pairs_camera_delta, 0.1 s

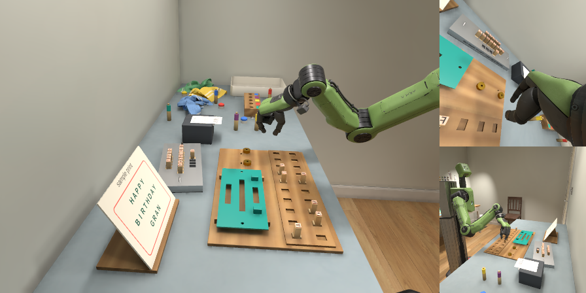R 158 -50 987, 7 71 70, -91 -23 33, 10, tips 15 29 124, 15 65 126, 6 43 74, -10 40 66. Base. Camera 482, 3 -91 -42

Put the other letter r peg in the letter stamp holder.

position x=+0 y=+0 z=+0 rotation rx=-0.2 ry=+0.0 rz=-0.2 grip=+1 thumb thumb_x=+0 thumb_y=+1 thumb_z=+0 index index_x=+0 index_y=+0 index_z=+0 middle middle_x=+0 middle_y=+0 middle_z=+0 ring ring_x=+0 ring_y=+0 ring_z=+0 | base forward=+0 left=+0 turn_left=+0.0
